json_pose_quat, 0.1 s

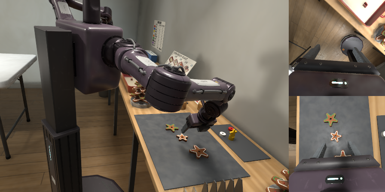R 317 -416 91, 24 46 -85, 89 -45 0, 72. L 384 402 255, 0 0 -100, 5 -100 0, 110. Base. Camera -368 -758 555, 66 64 -40, 72 -68 10
{"right": {"position": [0.317, -0.416, 0.091], "rotation": [0.140, -0.820, -0.504, -0.232], "gripper": 0.072}, "left": {"position": [0.384, 0.402, 0.255], "rotation": [0.001, -1.000, -0.023, 0.001], "gripper": 0.110}, "base": [0.000, 0.000, 0.000]}

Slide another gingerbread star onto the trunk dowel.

{"right": {"position": [0.306, -0.466, 0.076], "rotation": [0.129, -0.828, -0.499, -0.219]}}
